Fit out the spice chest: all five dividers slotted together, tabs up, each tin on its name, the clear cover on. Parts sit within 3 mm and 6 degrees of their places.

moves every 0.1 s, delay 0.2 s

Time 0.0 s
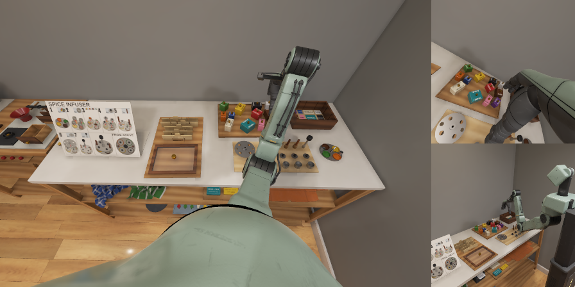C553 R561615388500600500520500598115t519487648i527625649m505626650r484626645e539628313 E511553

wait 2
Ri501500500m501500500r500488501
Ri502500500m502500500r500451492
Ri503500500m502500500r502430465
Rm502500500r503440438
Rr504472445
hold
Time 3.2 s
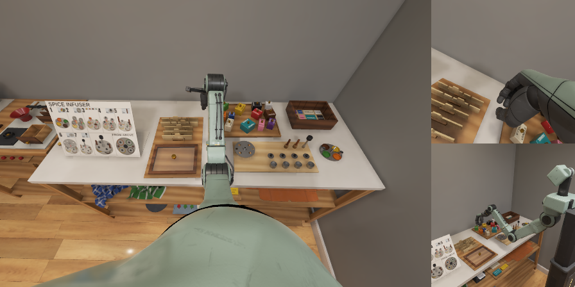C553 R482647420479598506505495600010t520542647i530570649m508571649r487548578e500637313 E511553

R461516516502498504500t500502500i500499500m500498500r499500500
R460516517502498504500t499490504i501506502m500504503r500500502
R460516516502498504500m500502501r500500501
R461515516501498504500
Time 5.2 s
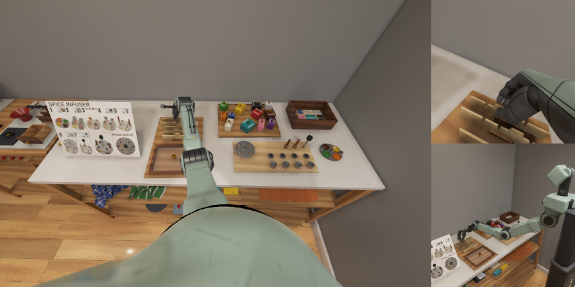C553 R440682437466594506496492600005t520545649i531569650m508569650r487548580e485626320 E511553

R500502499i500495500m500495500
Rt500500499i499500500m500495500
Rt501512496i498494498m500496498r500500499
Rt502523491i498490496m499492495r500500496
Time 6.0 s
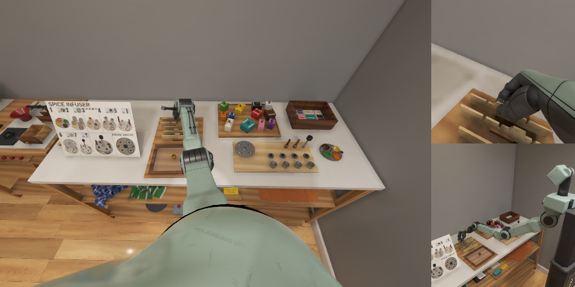C553 R440683437466594506496492600000t520548649i530566650m508565650r487548575e485626320 E511553

Rr500501497
Rr500497501
hold
hold
Rr500498502
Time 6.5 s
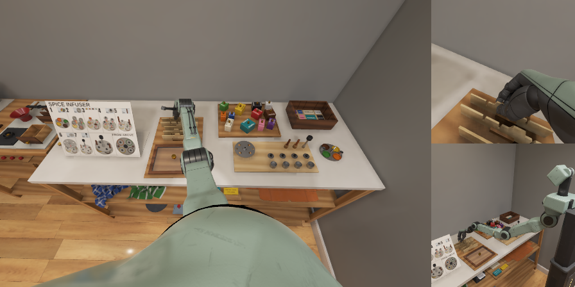C553 R440683437466594506497492600000t520548649i530566650m508565650r487546574e485626320 E511553

Rr500498502
Rr500498502
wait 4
R500498500
R500493500e500494499
R500486500e500486499
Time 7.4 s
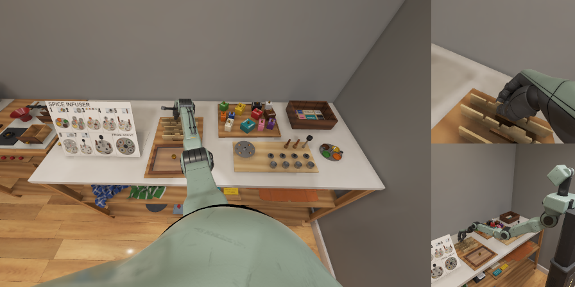C553 R440682437466594506497492600000t520548649i530566650m508565650r487543577e485626320 E511553

R500479500e500482499
R500475500e500482499
R500479500e500483499
R500484500e500483499
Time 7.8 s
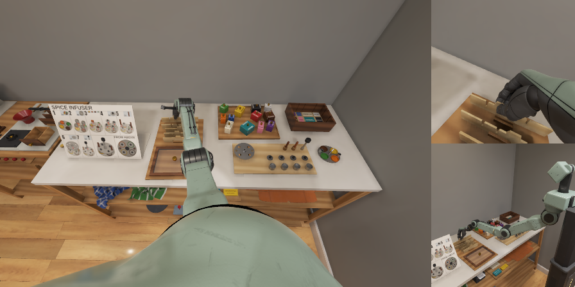C553 R440680437466594507497492600000t520548649i531566650m508565650r487543577e485627320 E511553

R500484500e500483499
R500483500e500483499
R500482500e500483499
R501483500e500483499
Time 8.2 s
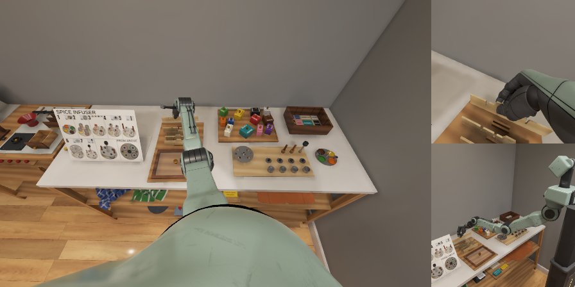C553 R440681437466594507496492600000t520548649i531566650m508565650r487543577e485626320 E511553

R500483500e500483499
R500483500e500483499
R500483500e500483499
R500484500e500483499
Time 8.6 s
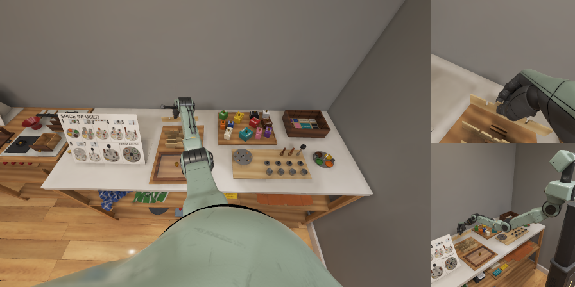C553 R440681437466594507496492600000t520548649i531566650m508565650r487543577e485627320 E511553

R500487500e500483499
R500493500e500486499
Re500493499
hold
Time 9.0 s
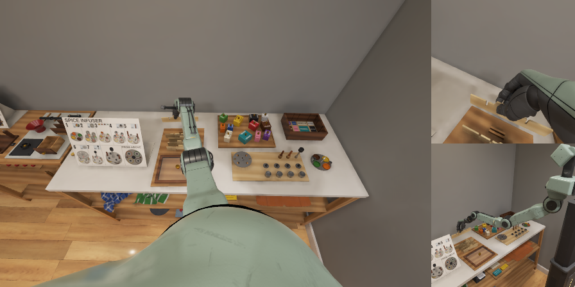C553 R440683437466594507496492600000t520548649i531566650m508565650r487543577e485627320 E511553

hold
hold
R503499490501504500500
R507500480500507500500
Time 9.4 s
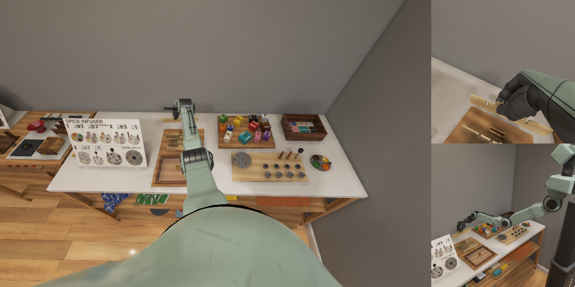C553 R440683437466594507496492600000t520548649i531566650m508565650r487543577e485626320 E511553

R508501473500509500500
R509500471500512500500
R510502468500515500500
R510501468500516500500
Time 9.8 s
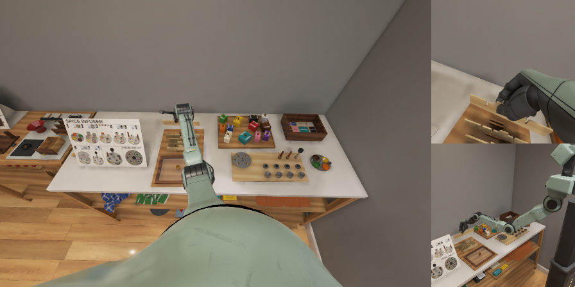C553 R443683427467594512511491599000t520548649i531566650m508565650r487543577e486641307 E511553

R511502463499520500500
R513502457499526500500
R515502453499530499500
R515502452499532499500
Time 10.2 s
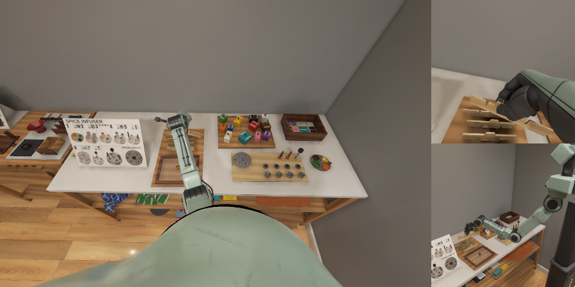C553 R448683411471593522541491591000t520548649i531566650m508565650r487543577e485653290 E511553

R515502452499533500500
R514502452499533499500
R514504451499533499500
R515506449499533499500
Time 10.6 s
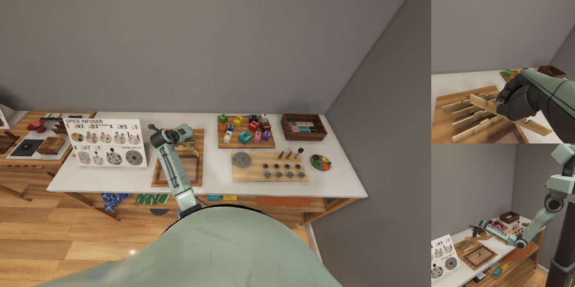C553 R455684390485593533579492561000t520548649i531566650m508565650r487543577e483658278 E511553

R513516456499532499500
R508535473499529499500
R503545488498524500500
R501541496498515500500
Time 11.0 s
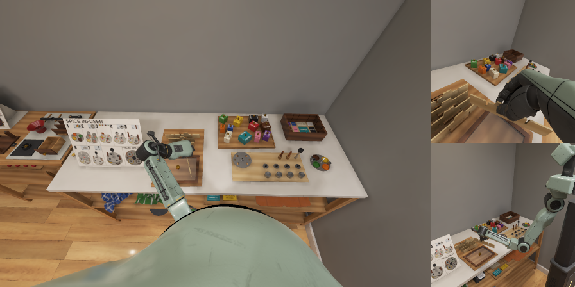C553 R461692373501593537598491518000t520548649i531566650m508565650r487543577e480659274 E511553

R500528499499507500500
R501513499
hold
hold
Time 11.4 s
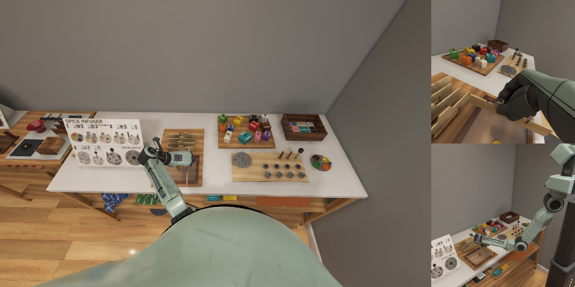C553 R462705372507593535600491503000t520548649i531566650m508565650r487543577e478657276 E511553

hold
R498503500500502500500
R498505498
R499505498500501500500
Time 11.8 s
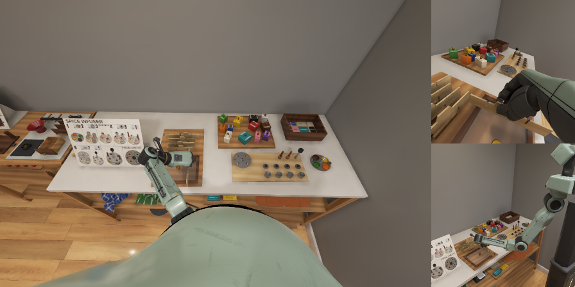C553 R461706371507594535600492502000t520548649i531566650m508565650r487543577e477657277 E511553

R500505499
R500504500
R500503500
hold
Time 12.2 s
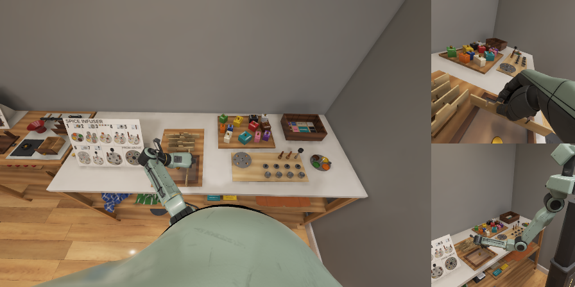C553 R461708371507594535600492502000t520548649i531566650m508565650r487543577e477657277 E511553

R500500500
R500500500
hold
Rt502522491i498490496m499491495r500498502
R500500500t501508498i499496499m500497499r500499501
Rt500499500i500501500m500501500r500501499
R500499500
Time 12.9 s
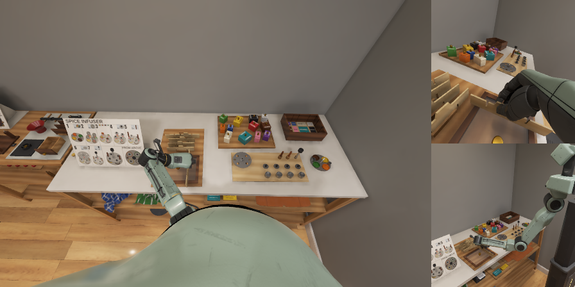C553 R461708371507594535600492502000t520548649i531566650m508566650r487542578e477657277 E511553

R500497500i500501500r500501499
R500495500t500500499m500501500
R500492500t500498500i500503500m500503500
R501483500500499500500t500493499i500507499m500507499r500501501
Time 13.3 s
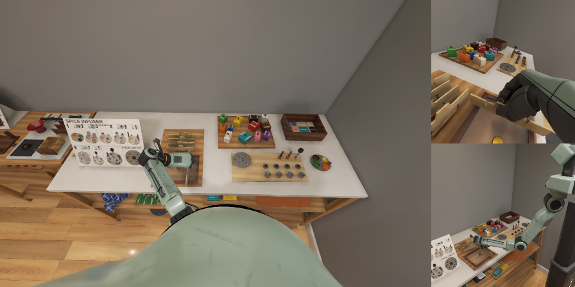C553 R461707371507594535600492502002t520546649i531568650m508567650r487543576e477657277 E511553

R501476500499496500500t500492500m500506500r500503502
R501480500497485500500t500495500i500504500m500503500r500504503
R501487501494474499500
R502492501493469498500i500499500r500502501
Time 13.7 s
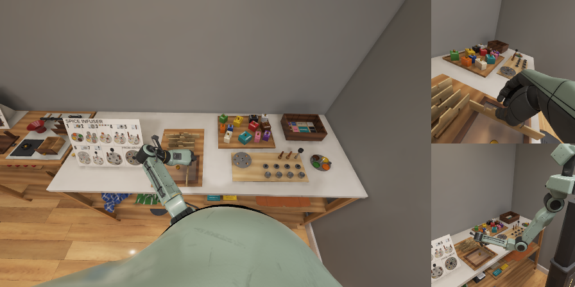C553 R461699371503594533599492512016t519539649i531574649m508574650r487546578e479658275 E511553

R502493501494469498500i500499500
R501494501495469497500
R501494501495469496500
R501494501495469495500
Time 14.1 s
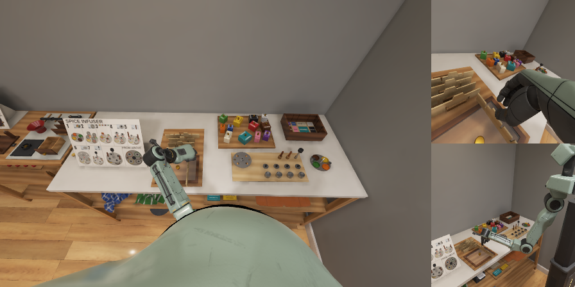C553 R461696371494597522582492557016t520539649i531574650m508573650r487548579e487663267 E511553

R500494501496468495500
R500495501496468495500
R500496501497469494500
R500499501498469494500
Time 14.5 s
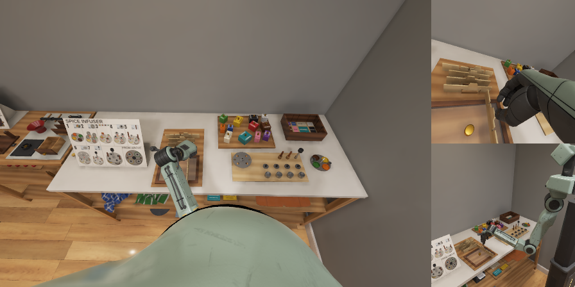C553 R461693371493599511545493589015t520539649i531573650m508573650r487548579e493665263 E511553

R500501501498469493500
R500503500499469493500
R500505500500469493500
R500505500501469494500
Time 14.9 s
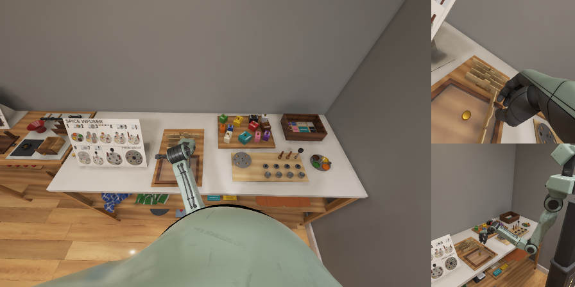C553 R461693371500600506497494600015t520539649i531573650m508573650r487548579e496665261 E511553

R500505499502469494500
R500506499503469494500
R500506499503468494500
R500505499504468494500
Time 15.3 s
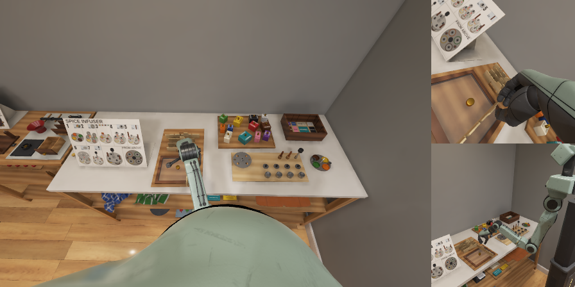C553 R461696371506599512446494584015t520539649i531573650m508573650r487548579e498665262 E511553

R500505499505469495500
R501505499505469496500
R501506499505469496500
R501507498506469497500
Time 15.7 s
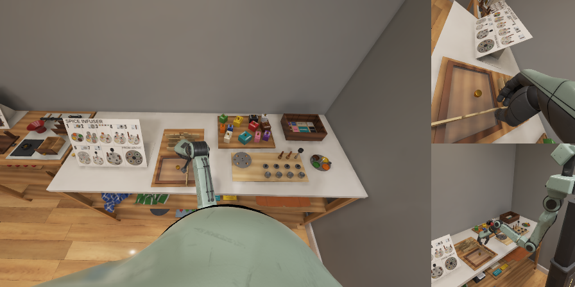C553 R461698371506598521416494554015t520539649i531573650m508573650r487548579e500664265 E511553

R502507498507468498500
R502508499507469498500
R502509500506472499500
R501505500503482500500
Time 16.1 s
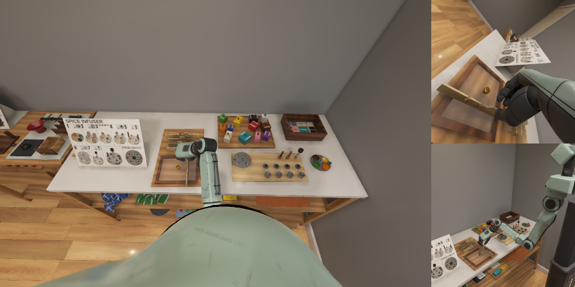C553 R461701371496594533400495502015t520539649i531573650m508573650r487548579e501663271 E511553

hold
R500500500
hold
hold
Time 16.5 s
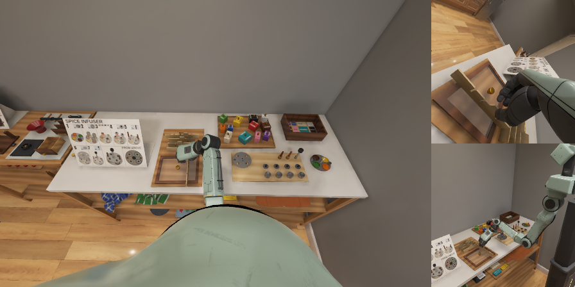C553 R461702371492594534401494492015t520539649i531573650m508573650r487548579e502662274 E511553

hold
R500507503500499499500t500501500i500499500m500499500
R499514505500498499500t500505500i500496500m500496500
R499514503t500505500i500495500m500495500
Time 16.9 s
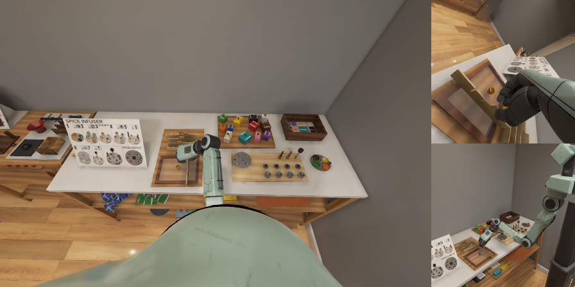C553 R461704372492594534401495491014t520539649i531573650m508573650r487548579e502661275 E511553

R500510501t500505500i500495500m500495500
R501505500t500505500i500495500m500495500
Rt500505500i500495500m500495500
R500500500t500505500i500495500m500495500
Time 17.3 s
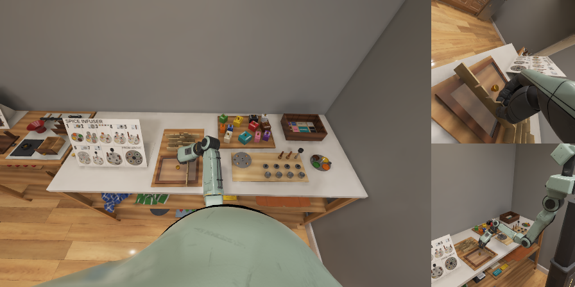C553 R461708373492594534401495490003t520545649i531568650m508567650r487548579e502661276 E511553

Rt500506498i499497499m499498499
Rt502516494i498493497m499494496r500501497
Rt503526488i497489494m499490493r500500496
Rt503527488i497487494m499488493
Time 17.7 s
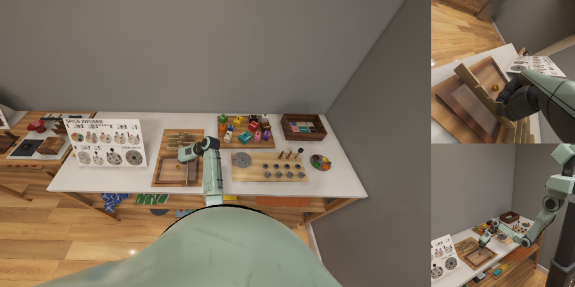C553 R461708373492594534401495490000t519547649i531566650m508565650r487548579e502661276 E511553

Rt503527489i497486495m499487494r500500497
Rt503526489i498486495r500500497
Rr500500497
Rr500497501
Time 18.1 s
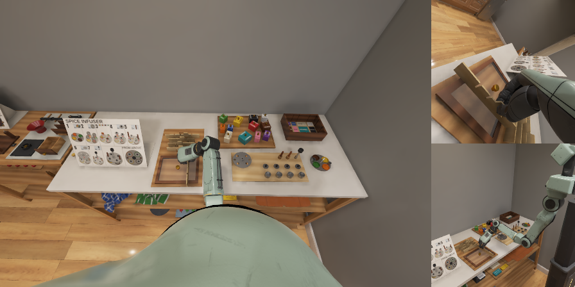C553 R461708373492594534401495490000t520548648i530565650m509565650r487549574e502661276 E511553

Rm498487493
Ri496487494
Rr500498502
Rr500498502
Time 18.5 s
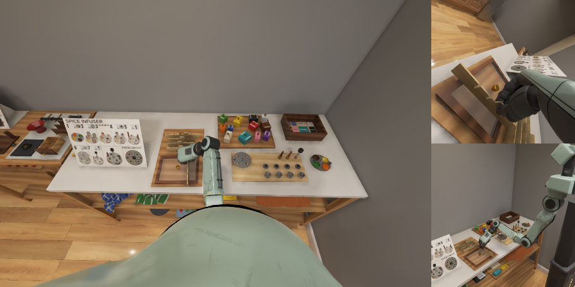C553 R461708373492594534401495490000t520548648i531565650m509565650r487545575e502661276 E511553

Rr500498502
hold
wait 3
R500487500
R500473500
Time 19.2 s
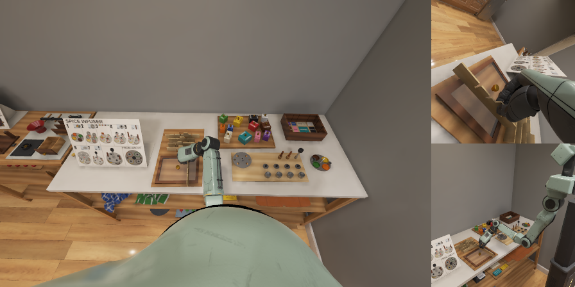C553 R461708372492594534401495490000t520548648i530565650m509565649r487543577e502661276 E511553

R500460500
R501451500500502499500
R505446505500512499500
R511448510499521500500
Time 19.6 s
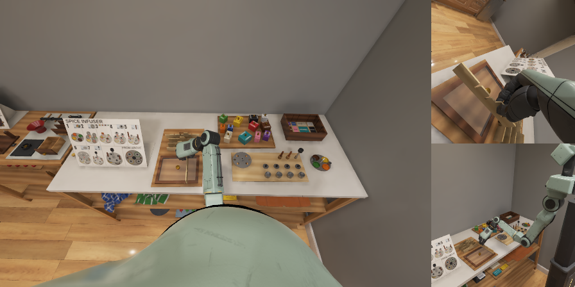C553 R462692373493594534400496491000t520548648i530565650m509565649r487543577e501660278 E511553

R517454515499526501500
R521461519500529500500
R522466521500530500500
R522467520500530500500
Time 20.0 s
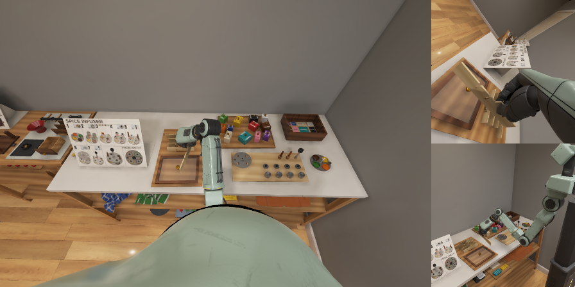C553 R470669380508594533406496534000t520548648i530565650m509565649r487543577e501659281 E511553

R523466521501530499500
R523465521501529499500
R524464522500527500500
R524465522500524499500
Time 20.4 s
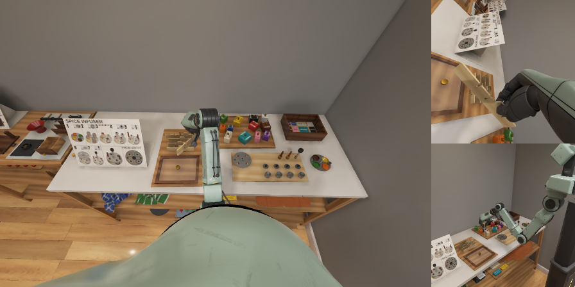C553 R480656388520594528427496568000t520548648i530565650m509565649r487543577e500656288 E511553

R521471518500516499500
R515479513500508499500
R508489507
hold
